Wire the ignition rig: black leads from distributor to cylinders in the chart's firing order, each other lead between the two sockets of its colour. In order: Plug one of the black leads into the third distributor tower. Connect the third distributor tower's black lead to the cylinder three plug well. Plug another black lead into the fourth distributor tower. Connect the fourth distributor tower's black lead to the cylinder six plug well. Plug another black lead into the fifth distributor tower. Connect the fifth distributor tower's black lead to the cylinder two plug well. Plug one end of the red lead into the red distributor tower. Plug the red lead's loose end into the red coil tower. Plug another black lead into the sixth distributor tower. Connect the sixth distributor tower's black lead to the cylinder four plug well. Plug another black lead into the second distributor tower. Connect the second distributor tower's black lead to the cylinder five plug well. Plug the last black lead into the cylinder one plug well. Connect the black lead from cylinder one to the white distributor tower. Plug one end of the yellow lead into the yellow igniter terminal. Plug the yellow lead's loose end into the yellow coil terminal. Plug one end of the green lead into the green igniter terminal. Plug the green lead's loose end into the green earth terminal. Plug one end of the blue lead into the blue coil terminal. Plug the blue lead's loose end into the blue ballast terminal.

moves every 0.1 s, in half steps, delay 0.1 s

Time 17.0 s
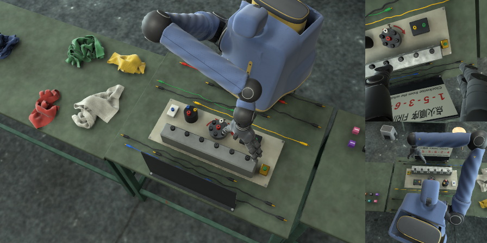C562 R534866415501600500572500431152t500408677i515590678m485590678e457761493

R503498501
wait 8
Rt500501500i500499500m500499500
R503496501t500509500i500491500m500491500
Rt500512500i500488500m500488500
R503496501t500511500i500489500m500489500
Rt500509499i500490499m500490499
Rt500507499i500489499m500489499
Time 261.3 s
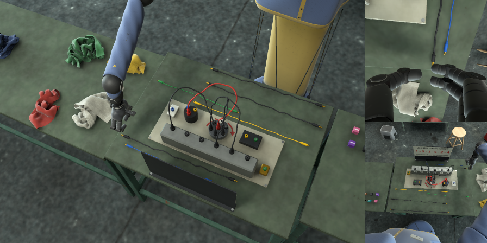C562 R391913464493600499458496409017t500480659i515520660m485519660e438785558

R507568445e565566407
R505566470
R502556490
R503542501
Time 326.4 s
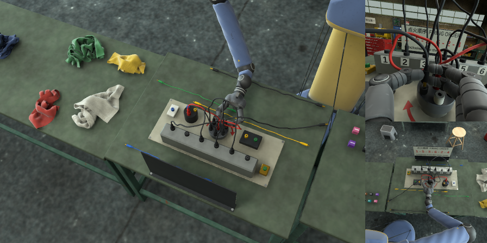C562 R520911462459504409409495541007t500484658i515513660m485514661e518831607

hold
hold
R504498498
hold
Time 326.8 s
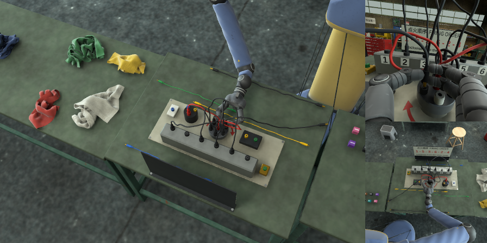C562 R520911462459504409409495541007t500484658i515513660m485514661e518831607

R502500499
R501502497t500508496m500492496
R503496501t500509496i500492496m500491496
hold
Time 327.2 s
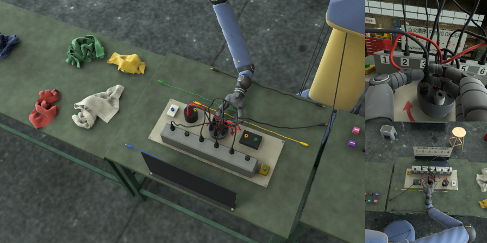C562 R520911462459504409409495541007t500484658i515513660m485514660e518831607

hold
hold
hold
hold
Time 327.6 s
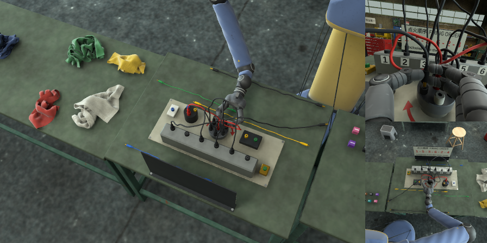C562 R520911462459504409409495541006t500485658i515513660m485514661e518831607

R504498500
R504500500
hold
R502502499
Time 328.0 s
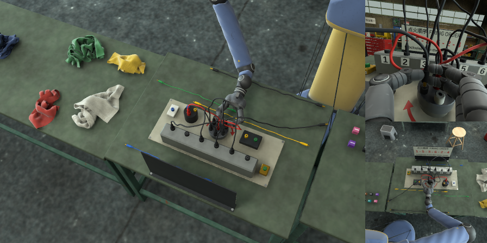C562 R520911462459504409409495541006t500485658i515513660m485514661e518831607

R502506499
R504506498
R504508500
R503510501
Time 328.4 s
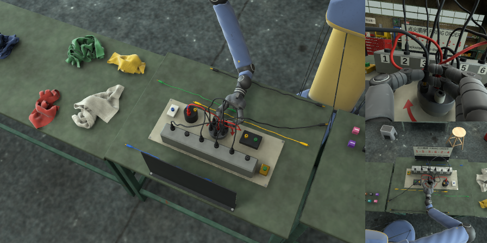C562 R520912462459504409409495541006t500485658i515513660m485514661e519832607

R502508499
hold
hold
hold
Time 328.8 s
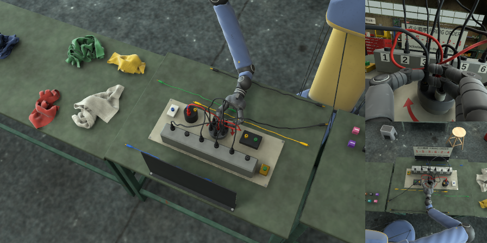C562 R520913462459504409409495541006t500485658i515513660m485514661e519832607

R504500498
R504498498t500507496i500494496m500493496
R502494499502500499500t500502498i500498498m500498498
R502492499506500498500t500498500i500503499m500502499
R503488497507500497500t500497501i500504500m500503500
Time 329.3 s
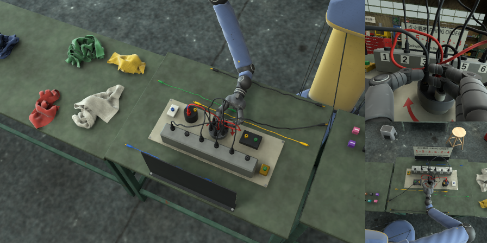C562 R520913462459506409409495541008t500483658i515514660m485515660e518831607

R501484497507500497500t500500501i500502500m500501500
R501482497507500497500
R502486499507500497500
R502490499506500498500t500503499i500498500m500498499
